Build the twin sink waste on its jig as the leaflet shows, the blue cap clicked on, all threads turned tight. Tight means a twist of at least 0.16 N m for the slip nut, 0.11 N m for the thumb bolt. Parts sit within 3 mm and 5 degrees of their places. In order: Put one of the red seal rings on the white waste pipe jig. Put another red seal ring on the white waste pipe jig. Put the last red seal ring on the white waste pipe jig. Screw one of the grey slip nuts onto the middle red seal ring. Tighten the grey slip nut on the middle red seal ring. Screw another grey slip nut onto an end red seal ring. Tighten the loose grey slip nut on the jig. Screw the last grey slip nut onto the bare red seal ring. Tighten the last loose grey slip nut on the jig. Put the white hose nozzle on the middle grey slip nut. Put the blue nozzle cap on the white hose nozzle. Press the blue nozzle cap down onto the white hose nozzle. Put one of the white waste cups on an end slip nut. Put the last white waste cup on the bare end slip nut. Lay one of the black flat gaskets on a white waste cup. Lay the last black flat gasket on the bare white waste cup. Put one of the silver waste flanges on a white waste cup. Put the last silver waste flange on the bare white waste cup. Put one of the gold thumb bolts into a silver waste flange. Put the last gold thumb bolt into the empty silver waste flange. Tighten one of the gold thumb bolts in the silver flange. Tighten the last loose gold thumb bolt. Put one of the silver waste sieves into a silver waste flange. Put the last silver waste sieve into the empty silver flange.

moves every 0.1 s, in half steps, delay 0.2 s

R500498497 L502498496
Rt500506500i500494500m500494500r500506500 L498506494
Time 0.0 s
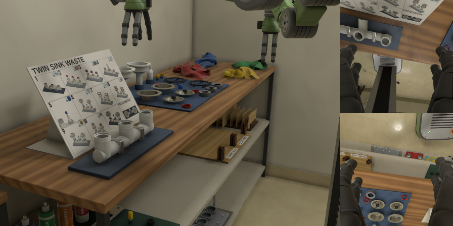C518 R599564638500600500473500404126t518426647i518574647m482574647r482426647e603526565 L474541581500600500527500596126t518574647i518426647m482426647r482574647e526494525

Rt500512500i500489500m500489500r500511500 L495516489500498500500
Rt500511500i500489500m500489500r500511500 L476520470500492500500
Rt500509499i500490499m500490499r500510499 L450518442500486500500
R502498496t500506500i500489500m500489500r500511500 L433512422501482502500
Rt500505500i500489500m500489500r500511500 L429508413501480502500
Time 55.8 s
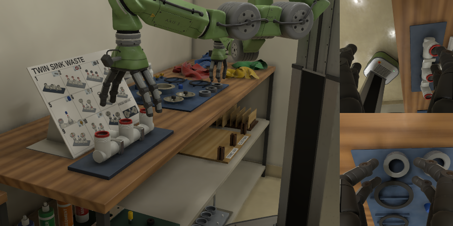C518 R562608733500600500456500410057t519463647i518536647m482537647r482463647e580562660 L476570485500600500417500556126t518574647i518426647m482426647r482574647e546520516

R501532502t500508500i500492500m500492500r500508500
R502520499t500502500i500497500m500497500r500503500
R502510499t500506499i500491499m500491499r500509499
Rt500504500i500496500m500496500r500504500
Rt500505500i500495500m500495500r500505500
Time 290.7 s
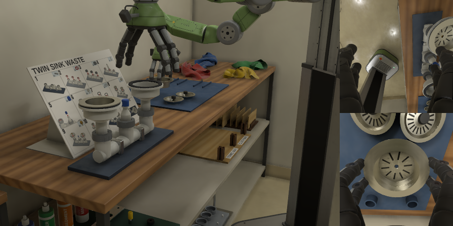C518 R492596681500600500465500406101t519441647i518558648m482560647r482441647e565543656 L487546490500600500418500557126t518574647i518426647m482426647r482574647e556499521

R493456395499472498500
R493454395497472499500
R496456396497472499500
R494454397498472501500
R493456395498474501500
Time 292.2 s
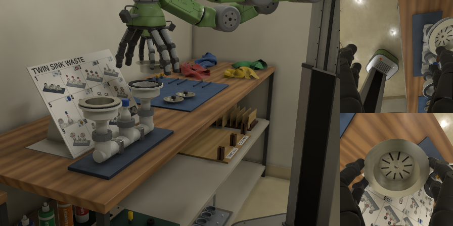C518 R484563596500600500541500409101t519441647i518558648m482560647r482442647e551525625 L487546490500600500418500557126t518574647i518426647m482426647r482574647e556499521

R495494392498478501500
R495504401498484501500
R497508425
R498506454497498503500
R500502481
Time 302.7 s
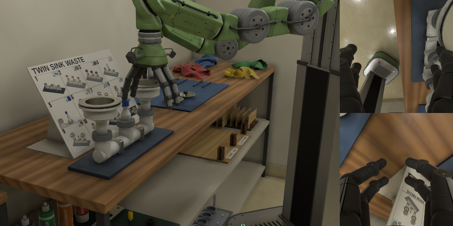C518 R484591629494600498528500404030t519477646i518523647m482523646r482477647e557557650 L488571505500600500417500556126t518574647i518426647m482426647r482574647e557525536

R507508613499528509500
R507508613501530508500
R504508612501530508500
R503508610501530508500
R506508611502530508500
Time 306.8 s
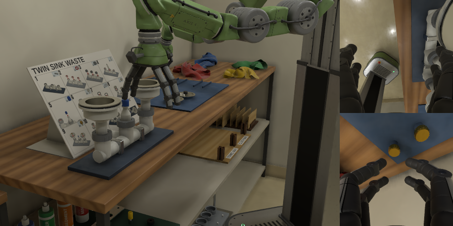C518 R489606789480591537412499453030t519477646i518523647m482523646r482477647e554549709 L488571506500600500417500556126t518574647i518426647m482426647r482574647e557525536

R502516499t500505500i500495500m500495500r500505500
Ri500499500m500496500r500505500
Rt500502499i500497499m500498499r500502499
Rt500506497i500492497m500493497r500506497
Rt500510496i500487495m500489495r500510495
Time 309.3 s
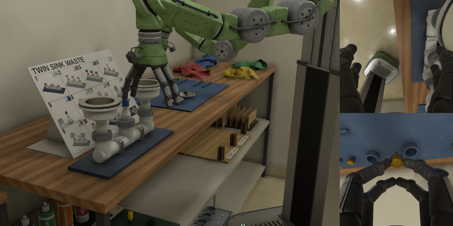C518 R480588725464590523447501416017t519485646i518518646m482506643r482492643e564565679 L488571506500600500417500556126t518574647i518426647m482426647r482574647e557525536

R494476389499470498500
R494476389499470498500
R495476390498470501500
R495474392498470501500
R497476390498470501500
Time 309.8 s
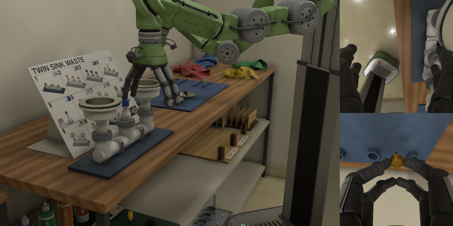C518 R476581692459591512474501403017t519485646i518518646m482506643r482492643e566565669 L488571506500600500417500556126t518574647i518426647m482426647r482574647e557525536

R497476392498470501500
R499476391500470500500
R499476391499470498500
R502476392497470499500
R502476392498470501500
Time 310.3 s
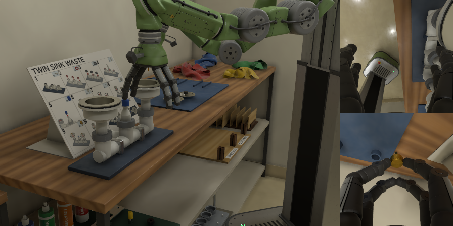C518 R475575662457590500501501400017t519485646i518518646m482506643r482492643e564563661 L488571506500600500417500556126t518574647i518426647m482426647r482574647e557525536

R502474392498472501500
R502474394498472501500
R503476392500470500500
R506476393500470500500
R506474393498470501500
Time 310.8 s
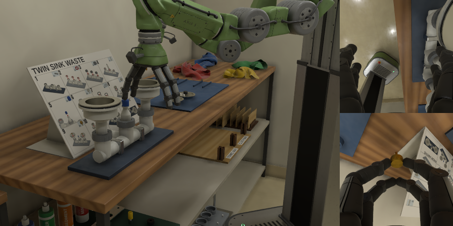C518 R475568632459591488528500404017t519485646i518518646m482506643r482492643e559559652 L488571506500600500417500556126t518574647i518426647m482426647r482574647e557525536

R506474393498472501500
R509476394498472501500
R509478394498470501500
R508480393498472501500
R510482392498474501500
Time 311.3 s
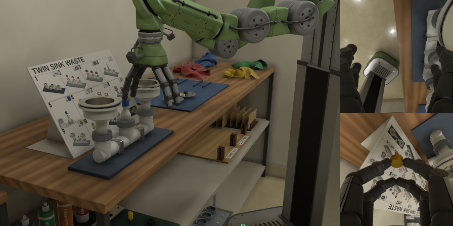C518 R476563602464591478553500415017t519485646i518518646m482506643r482492643e553552641 L488571505500600500417500556126t518574647i518426647m482426647r482574647e557525536

R512488393498476501500
R511500396498484501500
R511510402498492501500
R508512426498496501500
R506508454
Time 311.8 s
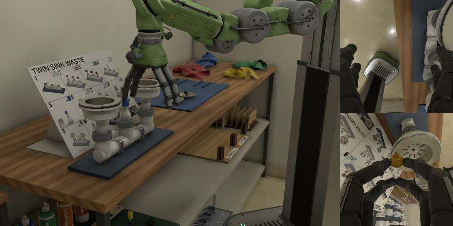C518 R478561573470591471569500428017t519485646i518518646m482506643r482492643e550546627 L488571505500600500417500556126t518574647i518426647m482426647r482574647e558525536

R505504482
hold
hold
hold
hold
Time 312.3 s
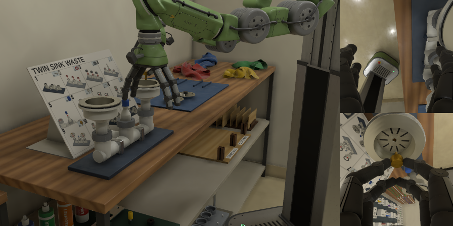C518 R479563563470591470570500428017t519485646i518518646m482506643r482492643e550546624 L488571505500600500417500556126t518574647i518426647m482426647r482574647e558525536

hold
R499498504
R500498506
hold
R501498504
hold
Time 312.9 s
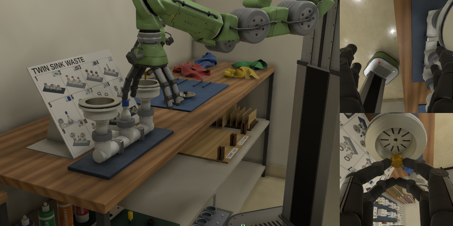C518 R479563564470590470570500428017t519485646i518518646m482506643r482492643e550546624 L488571505500600500417500556126t518574647i518426647m482426647r482574647e557525536

hold
R501508502
R501518502499500498500
R501526504499500496500
R499528504496500495500
R499532504
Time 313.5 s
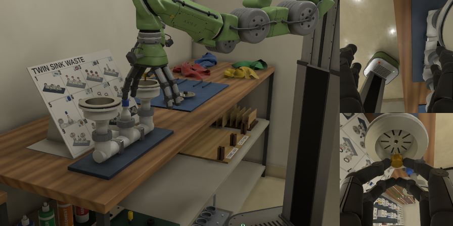C518 R479565564471591470570499428017t519485646i518518646m482506643r482492643e550547625 L488571505500600500417500556126t518574647i518426647m482426647r482574647e557525536

R499530503499500498500
R501524502499500498500
R503514503
R503506503
hold
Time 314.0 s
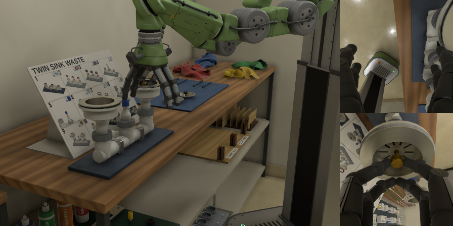C518 R478573564473591469570496428017t519485646i518518646m482506643r482492643e550549626 L488571505500600500417500556126t518574647i518426647m482426647r482574647e557525536

hold
Rt500507498i500490496m500498499r500502499
R503496501t500502499i500496499m500499500r500501500
R503494501t500499500i500501500m500501500r500499500
Rt500499500m500501500r500499500
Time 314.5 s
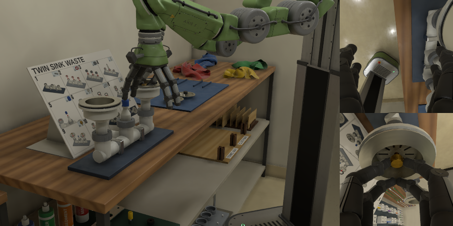C518 R478574564473591469570496428018t519485646i518518646m482506643r482492643e551550626 L488571505500600500417500556126t518574647i518426647m482426647r482574647e557525536

R501494504t500499500i500502500m500502500r500498500
R501494504t500498500i500502500m500503500r500497500
R501492504t500497500i500503500m500503500r500497500
R503488501i500501500m500509502r500493502
R503486501t500498500m500510503r500492503
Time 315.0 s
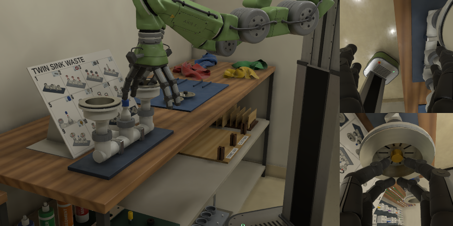C518 R478573564473591469570496428024t519481646i518521647m482509643r482489643e550549626 L488571505500600500417500556126t518574647i518426647m482426647r482574647e557525536

R503488503i500499500m500509503r500493503
R501492504t500499500m500506502r500495502
hold
Rr500498500
Rm500501500
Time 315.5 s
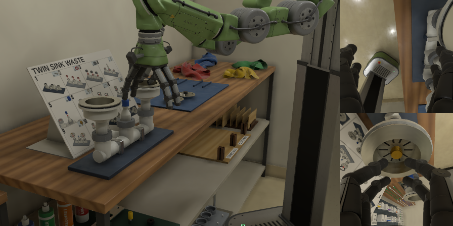C518 R478570564473591469570496428026t519479646i518521647m482519646r482481647e550549626 L488571505500600500417500556126t518574647i518426647m482426647r482574647e557525536

hold
hold
L504496505
L502496508
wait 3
R503490503503500503500
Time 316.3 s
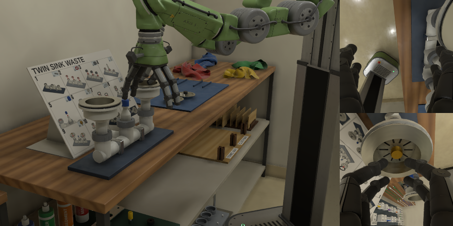C518 R478570564473591469570496428026t519479646i518521647m482521646r482479646e550549626 L488571506500600500417500556126t518574647i518426647m482426647r482574647e557525537

R501480510506500506500t500498500i500502500m500502500r500498500
R497472543504502505500
R493470578503508501500m500502500
R490474600500514500500r500499500
R488480609500520500500
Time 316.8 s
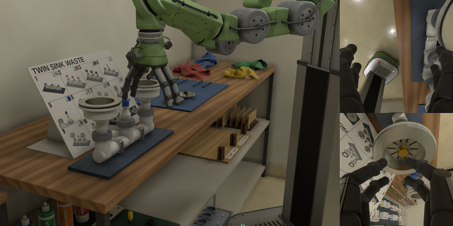C518 R477565573469591472568500426029t519477646i518523647m482522646r482478646e550549629 L488571506500600500417500556126t518574647i518426647m482426647r482574647e557525537

R489496611500524500500
R488510609500526500500
R490518608502526499500
R493520609502526499500
R493520609500526500500
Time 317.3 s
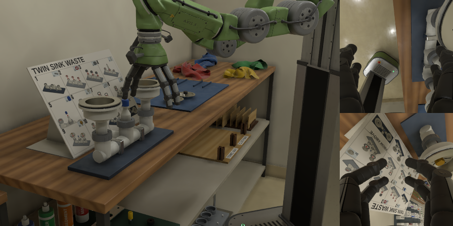C518 R474565602464591479551500414030t519477646i518523647m482523646r482477646e553554641 L488571506500600500417500556126t518574647i518426647m482426647r482574647e557525537

R495520609500526500500
R495522609502526499500
R496522606502526499500
R496522606502524499500
R498522606500524500500
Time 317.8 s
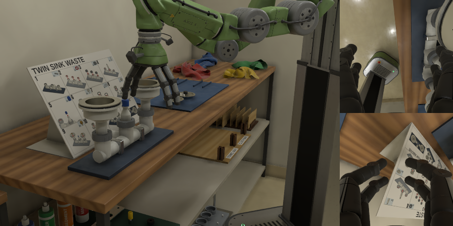C518 R472571628460591487531500405030t519477646i518523647m482523646r482477646e557559651 L488571506500600500417500556126t518574647i518426647m482426647r482574647e557525537

R498522608500526500500
R500524607502526499500
R500522607503526501500
R502520606501526502500
R504522606500526500500
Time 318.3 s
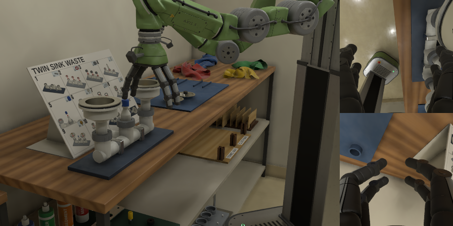C518 R471578661458591497506500400030t519477646i518523647m482523646r482477646e562563662 L488571506500600500417500556126t518574647i518426647m482426647r482574647e557525537

R504522606502524499500
R504522606502524499500
R504520606500526500500
R506522605501526502500
R508522604503526501500
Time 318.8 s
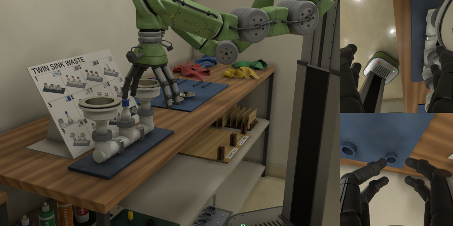C518 R472584690459591507482499402030t519477646i518523647m482523646r482477646e563565670 L488571506500600500417500556126t518574647i518426647m482426647r482574647e557525537

R508520604502526499500
R509520606502526499500
R510520606503526501500
R512522605501526502500
R512522603501524502500
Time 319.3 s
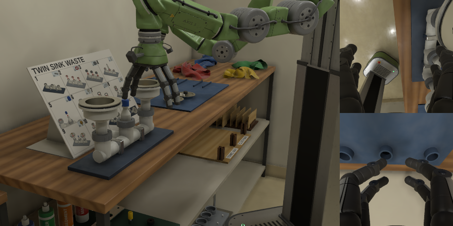C518 R474590719462591517459500409030t519477646i518523647m482523646r482477646e562565678 L488571506500600500417500556126t518574647i518426647m482426647r482574647e557525537

R512520603502524499500
R514520605502526499500
R514520605503526501500
R516522604503524501500
R517520601501520502500
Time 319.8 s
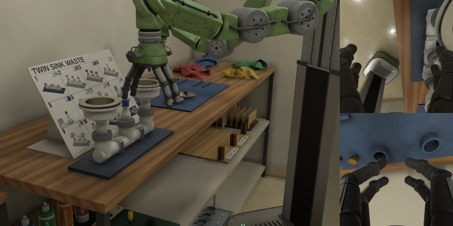C518 R477597748467591525439500421030t519477646i518523647m482523646r482477646e559561689 L488571506500600500417500556126t518574647i518426647m482426647r482574647e557525537

R517518601500514500500
R518518595502508499500
R514514571
R510508545
R504500520
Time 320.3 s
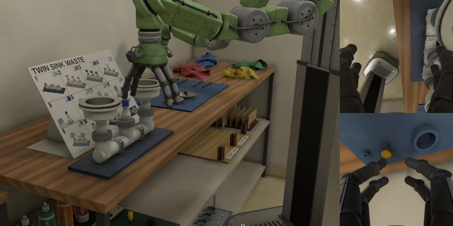C518 R482603774470591529430500428030t519477646i518523647m482523646r482477646e556554702 L488571507500600500417500556126t518574647i518426647m482426647r482574647e557525537

R503496503
hold
R501498497
R501500497
R501514497
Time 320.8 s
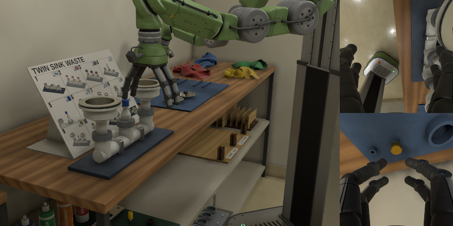C518 R482603777470591529431500428030t519477646i518523647m482523646r482477646e555553703 L488571506500600500417500556126t518574647i518426647m482426647r482574647e557525537

R503528497t500502500i500497500m500498500r500502500
R503534497t500508500i500495500m500492500r500508500
R503532497t500505500m500495500r500505500
R503518497t500505500i500495500m500495500r500505500
Rt499500500i500499500
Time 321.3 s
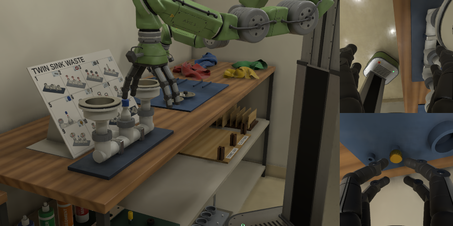C518 R482610776470591529431500428020t519483646i518519647m482518647r482482647e556554703 L488571506500600500417500556126t518574647i518426647m482426647r482574647e557525537

Rt500504498i500495498m500495498r500505498
Rt500507497i500490496m500491496r500509496
Rt500509496i500487495m500488495r500512495
Rt500509497m500492497r500508497
hold
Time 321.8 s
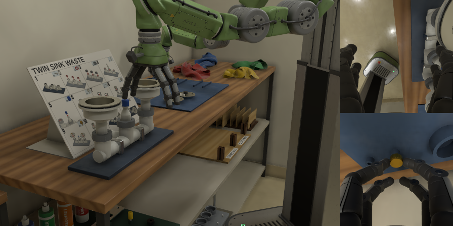C518 R482611776470591529431500428017t518484646i518517646m482509643r482491643e556554703 L488571506500600500417500556126t518574647i518426647m482426647r482574647e557525537

hold
hold
hold
R503496495
R505496494
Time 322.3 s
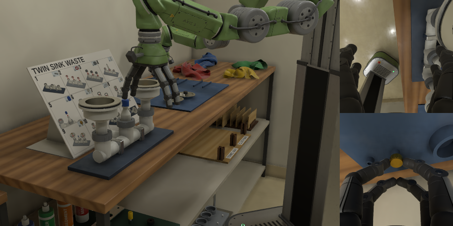C518 R482611776470591529431500428017t518484646i518517646m482507643r482493643e556554703 L488571506500600500417500556126t518574647i518426647m482426647r482574647e557525537

hold
R503496497
hold
hold
R503486497
